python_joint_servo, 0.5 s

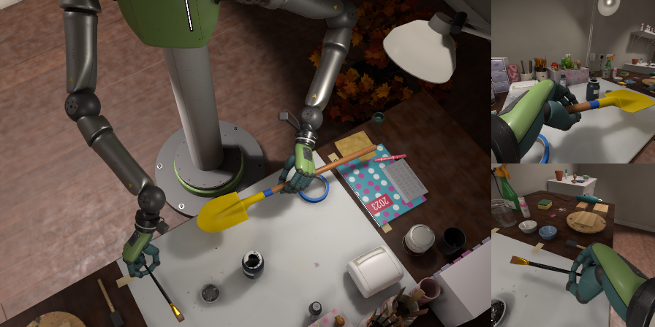R joints 53 3 -70 52 2 -63 124, 730 -15 61, 43 31 -85, 63 -78 3, 0, tips 18 36 106, 19 53 108, 7 45 63, -11 42 56, -22 42 51. L joints -28 51 -3 110 -59 -7 147, 463 344 105, 57 -52 -63, -82 -40 -42, 7, tips 16 -34 124, 21 -61 125, 4 -50 125, -12 -50 121, -27 -52 109. Camera 1053 317 1387, -46 -6 -89, -8 100 -3
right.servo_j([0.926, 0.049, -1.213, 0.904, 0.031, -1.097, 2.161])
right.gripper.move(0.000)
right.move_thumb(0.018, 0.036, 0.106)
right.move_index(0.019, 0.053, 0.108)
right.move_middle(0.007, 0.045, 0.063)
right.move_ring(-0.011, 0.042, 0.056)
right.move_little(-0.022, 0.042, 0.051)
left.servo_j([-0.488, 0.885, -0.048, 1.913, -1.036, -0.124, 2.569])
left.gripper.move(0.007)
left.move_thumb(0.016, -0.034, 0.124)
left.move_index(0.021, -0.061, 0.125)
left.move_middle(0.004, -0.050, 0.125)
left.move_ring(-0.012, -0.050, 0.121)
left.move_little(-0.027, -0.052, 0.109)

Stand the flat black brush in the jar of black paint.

right.servo_j([1.089, 0.124, -1.334, 1.128, 0.188, -1.116, 1.699])
right.move_thumb(0.019, 0.041, 0.104)
right.move_index(0.020, 0.048, 0.105)
right.move_ring(-0.011, 0.043, 0.056)
right.move_little(-0.021, 0.042, 0.051)
left.servo_j([-0.488, 0.887, -0.048, 1.914, -1.035, -0.125, 2.569])
left.gripper.move(0.000)
left.move_thumb(0.017, -0.046, 0.120)
left.move_index(0.021, -0.053, 0.123)
left.move_middle(0.004, -0.047, 0.124)
